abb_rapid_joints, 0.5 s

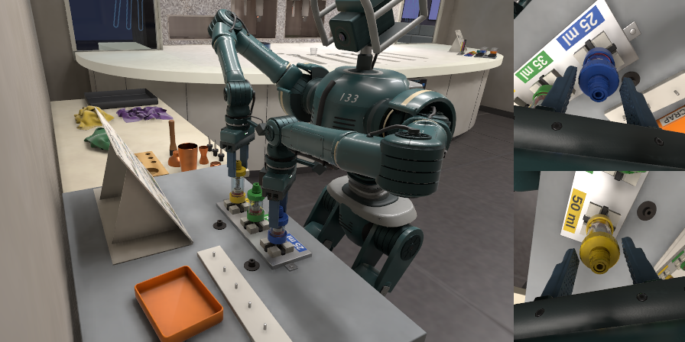R joints 134 29 -128 127 -64 59 132, 334 -113 137, 0 1 -100, 82 57 0, 54. L joints 99 38 -98 126 -86 83 -141, 334 106 103, -1 0 -100, 75 66 -1, 54. Torso joints 392. Base. Camera 741 735 548, -44 -80 -41, -88 47 3
T_ROB_R: MoveAbsJ [133.6,29.4,-128.2,126.8,-64.2,59.3,132.4], vmax, fine, tool0;
T_ROB_R: g_MoveTo 54.5;
T_ROB_L: MoveAbsJ [99.0,37.8,-98.4,126.4,-85.6,83.5,-140.6], vmax, fine, tool0;
T_ROB_L: g_MoveTo 54.5;
Set_torso [391.6];
Set_base [0.0,0.0,0.0];

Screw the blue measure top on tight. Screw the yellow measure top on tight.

T_ROB_R: MoveAbsJ [127.5,32.6,-121.8,126.6,-69.0,65.5,88.2], vmax, fine, tool0;
T_ROB_R: g_MoveTo 53.9;
T_ROB_L: MoveAbsJ [100.2,37.8,-99.7,126.7,-85.3,82.2,-93.7], vmax, fine, tool0;
